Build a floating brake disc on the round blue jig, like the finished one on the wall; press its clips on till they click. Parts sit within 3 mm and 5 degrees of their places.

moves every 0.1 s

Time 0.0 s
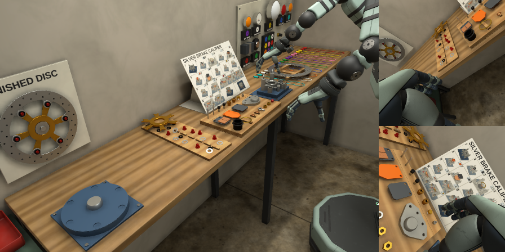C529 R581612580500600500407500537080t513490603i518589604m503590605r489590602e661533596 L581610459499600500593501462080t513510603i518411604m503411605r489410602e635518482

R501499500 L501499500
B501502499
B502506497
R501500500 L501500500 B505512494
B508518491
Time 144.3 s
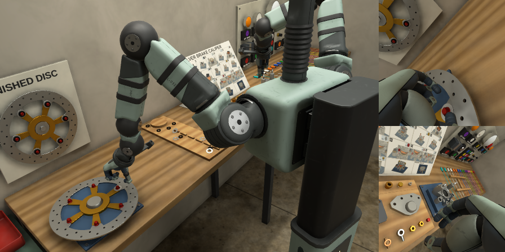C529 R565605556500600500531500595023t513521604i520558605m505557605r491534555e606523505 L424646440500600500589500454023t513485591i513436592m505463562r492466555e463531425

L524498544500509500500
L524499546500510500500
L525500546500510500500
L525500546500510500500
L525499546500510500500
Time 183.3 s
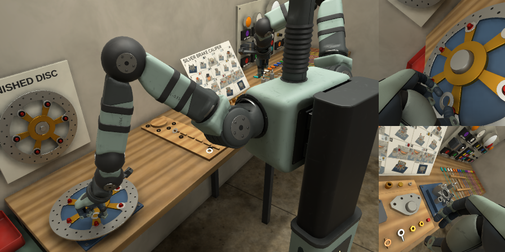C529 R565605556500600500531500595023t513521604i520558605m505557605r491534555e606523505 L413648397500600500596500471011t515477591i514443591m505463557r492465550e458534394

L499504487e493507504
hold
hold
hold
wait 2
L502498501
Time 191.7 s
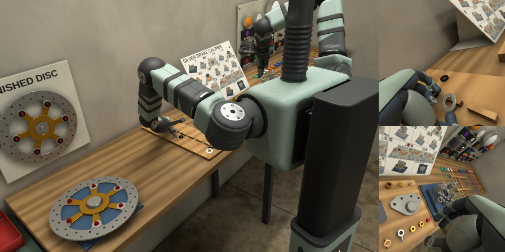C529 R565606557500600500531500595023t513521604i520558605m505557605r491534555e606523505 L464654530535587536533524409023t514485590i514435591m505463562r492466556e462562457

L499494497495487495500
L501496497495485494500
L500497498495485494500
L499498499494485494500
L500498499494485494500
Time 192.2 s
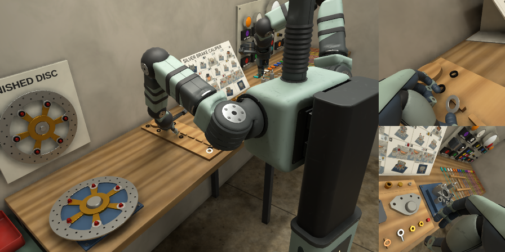C529 R565605556500600500531500595023t513521604i520558605m505557605r491534555e606523505 L463653530535586536559509420024t513486591i514435591m505463562r492466556e465555457

L501497498494485494500
L501497498494486494500
L501498498496491497500
hold
hold
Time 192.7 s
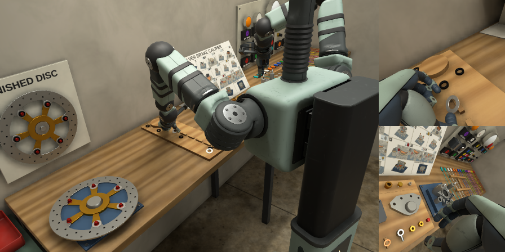C529 R565605556500600500531500595023t513521604i520558605m505557605r491534555e606523505 L464652529534587536572500431024t513486591i514435591m505463562r492466556e469552458

hold
L501503500500498500500
L503506501500496500500
L504507502500497500500
L503506502
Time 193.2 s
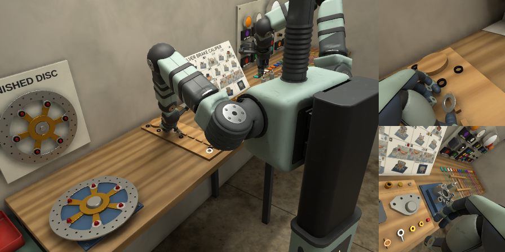C529 R565605556500600500531500595023t513521604i520558605m505557605r491534555e606523505 L464654530533587537575500433024t513486591i514435591m505463562r492466556e470553459

L502503501
L501501499
hold
hold
L500500499
L500501499
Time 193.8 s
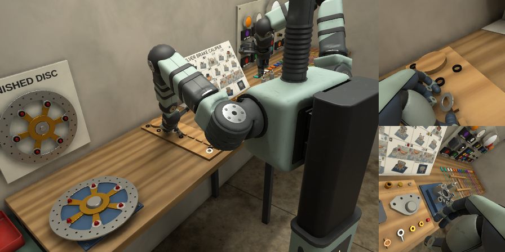C529 R565605556500600500531500595023t513521604i520558605m505557605r491534555e606523505 L465656530533587537575500434024t513486591i514435591m505463562r492466556e470554460

hold
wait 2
Lt501497499i500503500
Lt501495499i500505500
hold
Li500505500
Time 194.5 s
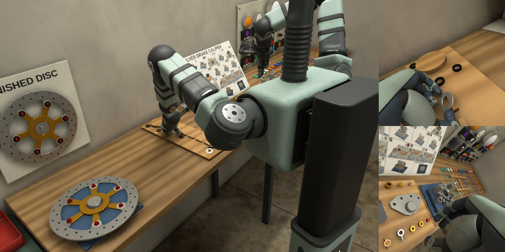C529 R565605556500600500531500595023t513521604i520558605m505557605r491534555e606523505 L465656530533587537575500434017t514482590i514440591m505463562r492466556e470555460

Lt500502500i501504500
Lt500504500i501504500
Li500504500
Li500504500
Li500504500
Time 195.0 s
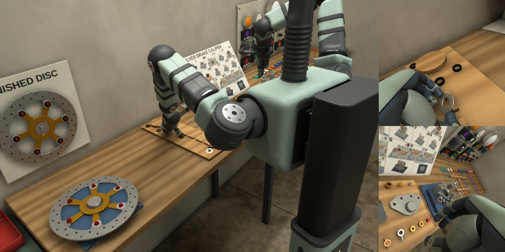C529 R565605556500600500531500595023t513521604i520558605m505557605r491534555e606523505 L465656530533587537575500434018t514485590i515446591m505463562r492466556e470555460

Li501504500
Li501504500
Li501504500
Li500504500
hold
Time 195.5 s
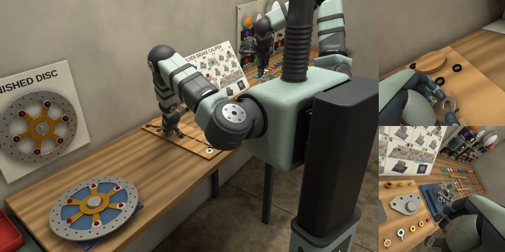C529 R565605556500600500531500595023t513521604i520558605m505557605r491534555e606523505 L465656530533587537575500434016t514485590i515451592m505463562r492466556e470555460

Lt500498500i500501499m500500499r500500499
Lt500495499i501502498m500500497r500500497
L500498499
L499494498i501504498m500500497
L499488497i500505498m500500497r500500498
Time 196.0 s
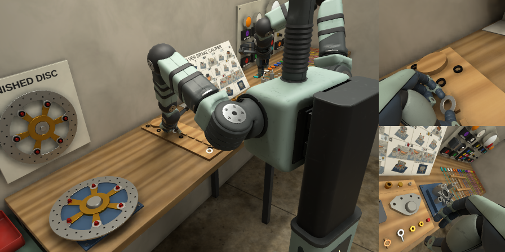C529 R565605556500600500531500595023t513521604i520558605m505557605r491534555e606523505 L464654530533587537575500434014t514483591i516449592m505463559r492466553e470554460

L499482497r500500498
L495480490499498500500
L489482476498497501500m500500497r500500498
L483488464496496502500
L479494457495495502500
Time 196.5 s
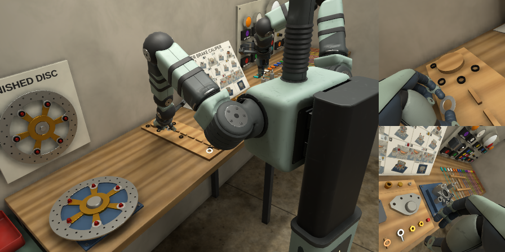C529 R565605556500600500531500595023t513521604i520558605m505557605r491534555e606523505 L458646519529589535578499438014t514483591i515449592m505463555r492466550e469544452

L477498454495495502500t499498499m500499499r500499498
L477499454496495503500
L477499454496495503500
L477499454495495502500
L478498454495495502500
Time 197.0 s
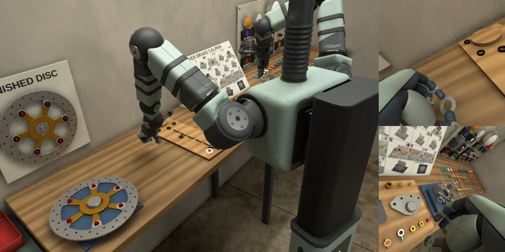C529 R565605556500600500531500595023t513521604i520558605m505557605r491534555e606523505 L444646493522593530584497446014t513483591i515449592m505462554r492465548e463538439

L478499454495496502500
L477499454495496502500
L477499455495495502500
L478499454495495502500
L478499455495495503500
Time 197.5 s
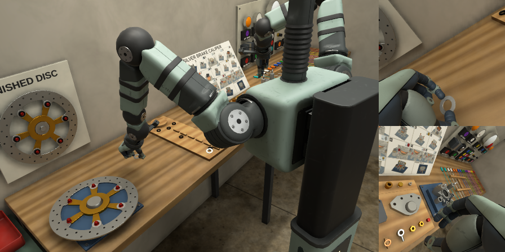C529 R565605556500600500531500595023t513521604i520558605m505557605r491534555e606523505 L430646468516596523589496454014t513483591i515449592m505462554r492465548e459535424

L478499455495495503500
L478499454495495502500
L478499455495495502500
L477499455495495503500
L477498455495495503500
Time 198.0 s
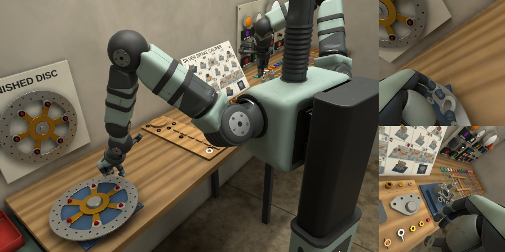C529 R565605556500600500531500595023t513521604i520558605m505557605r491534555e606523505 L416646443509598515593497463014t513483591i515449592m505462554r492465548e457534411

L478498455495495502500
L478499454495495502500
L478499455495495503500e497504491
L478499455495494503500e496505502
L478499455495494502500e494507502
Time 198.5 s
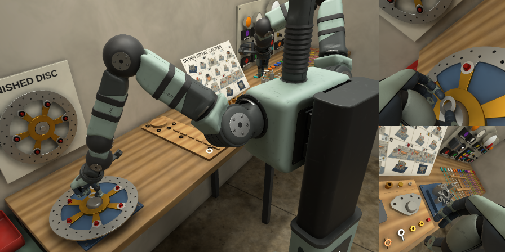C529 R565605556500600500531500595023t513521604i520558605m505557605r491534555e606523505 L402646418504600506596498473014t513483591i515449592m505462554r492465548e455535405

L478499457495495502500
L480500460496496503500
L485501467497497502500
L490504476497497501500
L494504486498498501500
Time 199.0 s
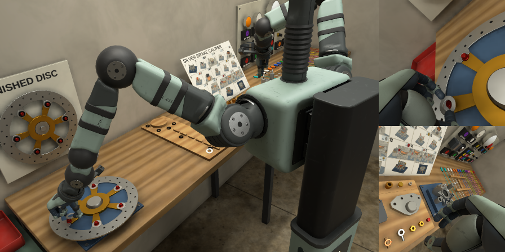C529 R565605556500600500531500595023t513521604i520558605m505557605r491534555e606523505 L393648400501600500598499479014t513483591i515449592m505462554r492465548e452540401

L498501495
hold
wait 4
L502499500
hold
hold
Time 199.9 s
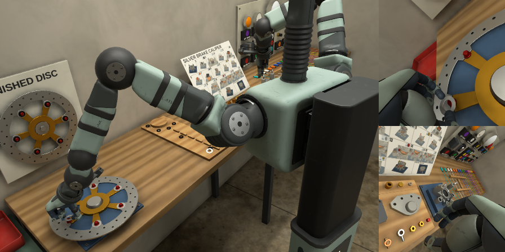C529 R565605556500600500531500595023t513521604i520558605m505557605r491534555e606523505 L392648400500600500598500479014t513483591i515449592m505462554r492465548e451540401

L500500502
L499501504
L499503503
L500504501
L501505500
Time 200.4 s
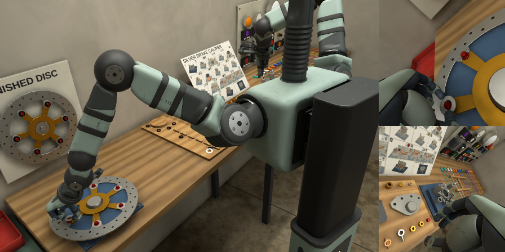C529 R565605556500600500531500595023t513521604i520558605m505557605r491534555e606523505 L392650401500600500598500480014t513483591i515449592m505462554r492465548e450542401

L501504500
L502502500
hold
hold
hold
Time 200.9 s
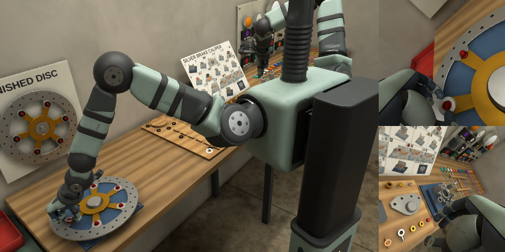C529 R565605556500600500531500595023t513521604i520558605m505557605r491534555e606523505 L391651401500600500598500479014t513483591i515449592m505462554r492465548e450543401

L502501499505500499500
L502501499510500498500
L502501498512500498500e497509484
L501501498513500498500e496511488
L501500499513500498500
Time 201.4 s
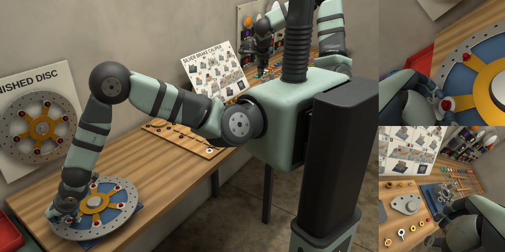C529 R565605556500600500531500595023t513521604i520558605m505557605r491534555e606523505 L391651401504598519598500479014t513482591i515449592m505462554r492465548e449546394

L501499499513500498500e496512487
L501499499511500499500
L501500499508500499500e496510494
hold
L501499499502500500500
